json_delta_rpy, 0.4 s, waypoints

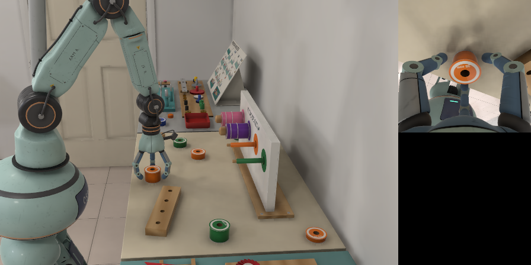R 305 101 29, -1 0 -100, 0 -100 0, 73, tips 0 -45 147, 39 22 147, -38 22 146. Base. Camera 349 -1236 729, 8 92 -38, 100 -8 1

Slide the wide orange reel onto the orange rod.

{"arm": {"position": {"x": 0.1, "y": 0.0, "z": 0.2}, "rotation": {"roll": 0.0, "pitch": -0.1, "yaw": 0.1}, "grip": 0.42, "thumb": {"thumb_x": 0.0, "thumb_y": 8.5, "thumb_z": 0.1}, "index": {"index_x": -7.4, "index_y": -3.8, "index_z": 0.1}, "middle": {"middle_x": 6.4, "middle_y": -3.2, "middle_z": 0.1}}, "base": {"forward": 0.0, "left": -0.1, "turn_left": 0.0}}
